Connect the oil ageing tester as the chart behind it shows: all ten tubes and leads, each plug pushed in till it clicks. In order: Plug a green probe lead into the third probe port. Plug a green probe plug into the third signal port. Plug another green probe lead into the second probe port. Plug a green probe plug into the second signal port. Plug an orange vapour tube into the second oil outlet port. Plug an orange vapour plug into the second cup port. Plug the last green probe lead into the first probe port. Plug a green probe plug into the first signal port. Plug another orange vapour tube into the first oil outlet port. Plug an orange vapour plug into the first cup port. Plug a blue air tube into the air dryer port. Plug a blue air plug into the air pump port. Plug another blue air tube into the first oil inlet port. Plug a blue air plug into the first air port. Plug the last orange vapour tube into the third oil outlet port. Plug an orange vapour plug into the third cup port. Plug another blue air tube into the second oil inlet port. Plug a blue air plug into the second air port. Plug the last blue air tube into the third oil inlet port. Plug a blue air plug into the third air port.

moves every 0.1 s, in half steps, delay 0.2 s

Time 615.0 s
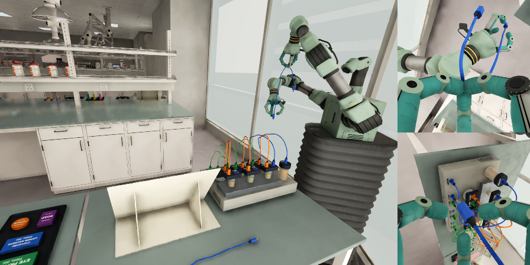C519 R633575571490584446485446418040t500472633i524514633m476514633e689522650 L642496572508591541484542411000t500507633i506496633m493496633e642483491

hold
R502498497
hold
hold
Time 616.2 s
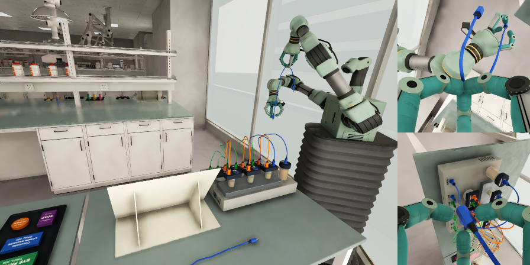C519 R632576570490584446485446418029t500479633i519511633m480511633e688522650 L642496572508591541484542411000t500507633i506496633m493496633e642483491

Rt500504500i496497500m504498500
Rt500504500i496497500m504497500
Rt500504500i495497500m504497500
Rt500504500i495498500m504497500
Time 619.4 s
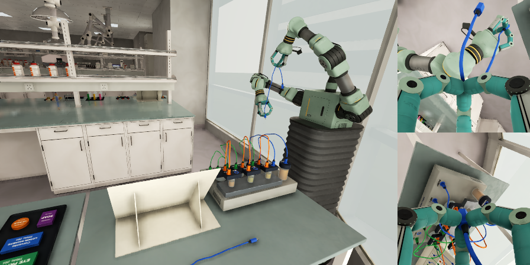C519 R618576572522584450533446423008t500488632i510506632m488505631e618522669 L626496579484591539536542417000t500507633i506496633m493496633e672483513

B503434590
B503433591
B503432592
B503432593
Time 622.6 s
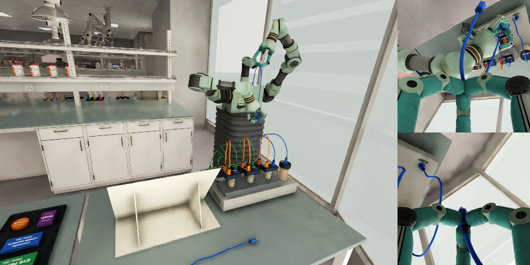C519 R599576544550584522577446533008t500488632i510506632m489506632e502522547 L591496552461591483583542536000t500508633i506496633m494496633e659483598

B496480500
B494467500
B493459500
B492460500
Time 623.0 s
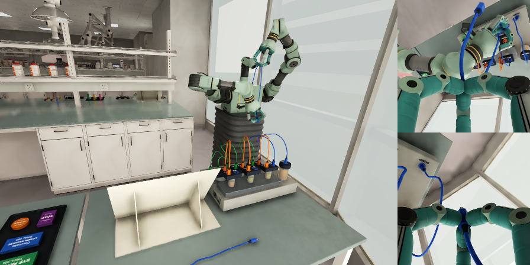C519 R597576544549584522577446534008t500488632i510506632m489506632e495522546 L590496552460590483583543537000t500508633i506496633m494496633e652483597

B494468500
B497483500
hold
hold
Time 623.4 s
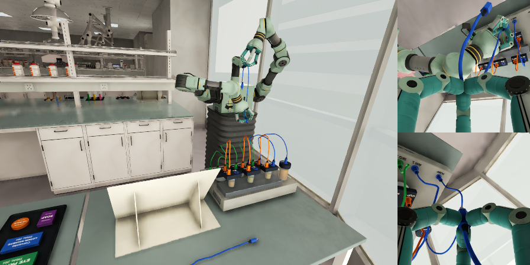C519 R577576541551583522576445533008t500488632i510506632m489506632e482522544 L568496549463591483584541536000t500508633i506496633m494496633e639483595

hold
hold
hold
hold
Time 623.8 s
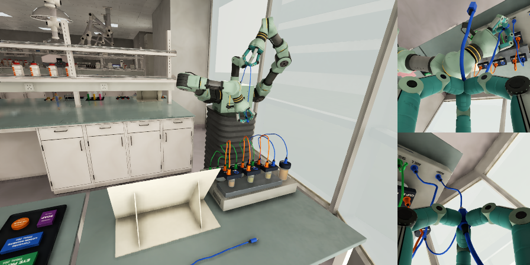C519 R583576542549584522577446534008t500488632i510506632m489506632e483522544 L576496549460590483582543537000t500508633i506496633m494496633e640483595

hold
hold
hold
hold
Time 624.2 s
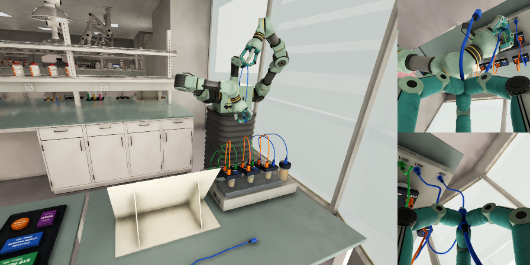C519 R578576541550584522577445533008t500488632i510506632m489506632e482522544 L570496549462591483583542536000t500508633i506496633m494496633e639483595

hold
hold
L495498504
hold
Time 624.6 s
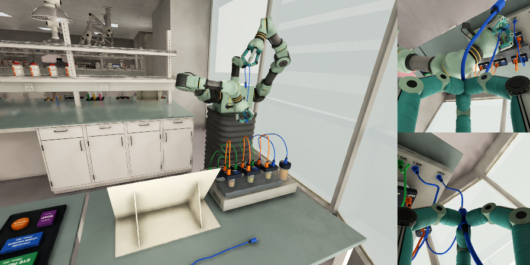C519 R581576541550584522577446534008t500488632i510506632m489506632e482522544 L573496549461591483583542537000t500508633i506496633m494496633e639483595

hold
hold
hold
hold
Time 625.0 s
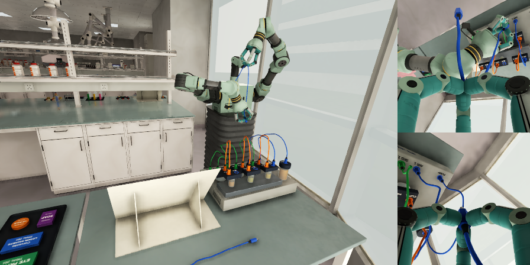C519 R579576541550584522577445534008t500488632i510506632m489506632e482522544 L572496549461591483583542537000t500508633i506496633m494496633e640483595

hold
hold
hold
hold
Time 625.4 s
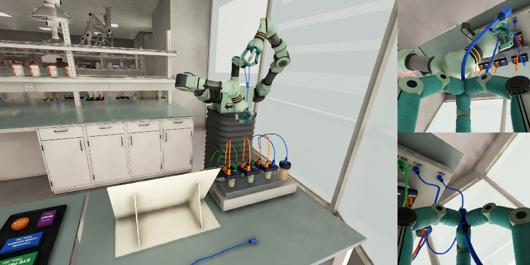C519 R580576541550584522577446534008t500488632i510506632m489506632e482522544 L572496549461591483583542537000t500508633i506496633m494496633e640483595

hold
B503496501
B509487504
B518474508
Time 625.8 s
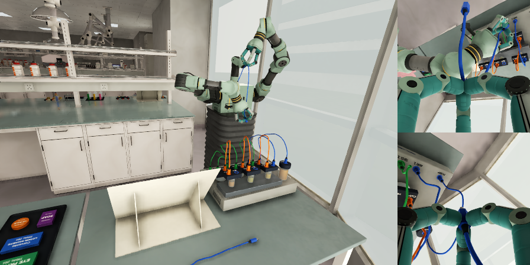C519 R580576541550584522577446534008t500488632i510506632m489506632e482522543 L572496549461591483583542537000t500508633i506496633m494496633e639483595

Rm523496484 B527463512
B533454514
B536450515
B535451515
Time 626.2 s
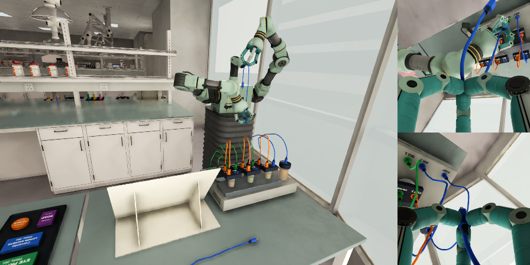C519 R576576532549584523576446536008t500488632i510506632m489506632e476523527 L568496540461590482582543538000t500508633i506496633m494496633e631484583

R503494510 B532457513
B525466511
B517477507
hold
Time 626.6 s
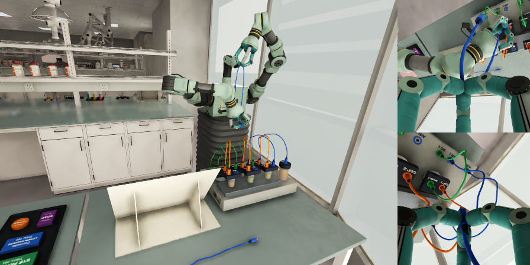C519 R565577510549583526574445538008t500488632i510506632m489507632e468522506 L557497517463591481581541542000t500508633i506496633m494496633e622483568

hold
hold
hold
hold
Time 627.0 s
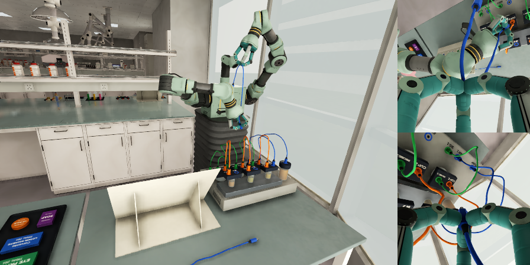C519 R565576508548584525574446539008t500488632i510506632m489507632e467522503 L557496515463591480580542542000t500508633i506496633m494496633e621483566

hold
hold
hold
hold
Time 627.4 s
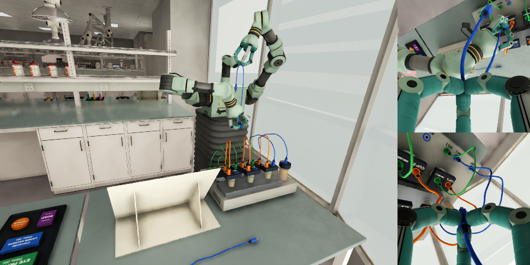C519 R564576507548584526574445539008t500488632i510506632m489507632e467522503 L556496514463591481580542542000t500508633i506496633m494496633e620483565

R504496508 L504496511
hold
hold
hold
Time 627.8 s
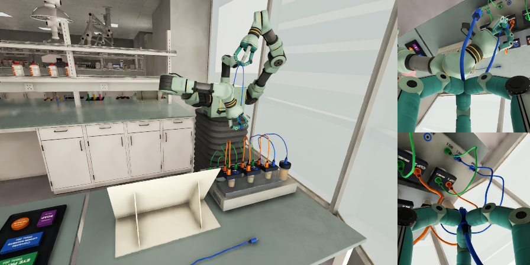C519 R565576508548584525574446539008t500488632i510506632m489507632e467522503 L557496515463591480580542542000t500508633i506496633m494496633e620483566

hold
hold
L504498505
hold
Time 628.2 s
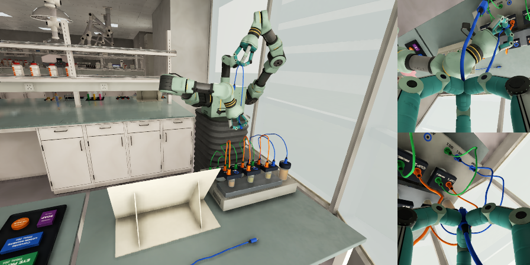C519 R564576507548584526574445539008t500488632i510506632m489507632e467522503 L556496514463591481580542543000t500508633i506496633m494496633e620483565

hold
hold
hold
hold
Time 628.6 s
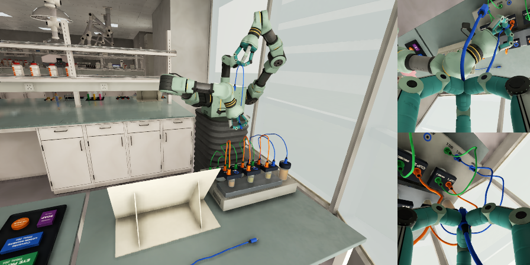C519 R564576508548584525574446539008t500488632i510506632m489507632e467522503 L556496515463591480580542542000t500508633i506496633m494496633e620483565

hold
hold
hold
hold
